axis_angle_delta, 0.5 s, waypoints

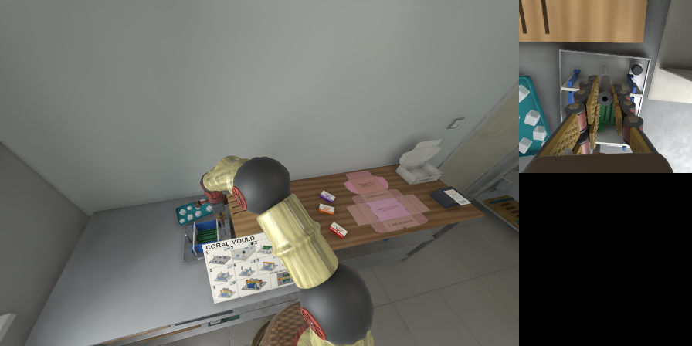R 564 323 1037, 0 0 -100, -97 -26 0, 15. Base. Camera 60 188 1834, 71 -8 -70, -10 -99 0

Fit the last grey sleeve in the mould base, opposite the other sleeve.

position: 0.3 0.1 -1.0; rotation: -0.84 -0.54 0.01 0.7; gripper: 1.0
base: 0.0 0.0 0.0
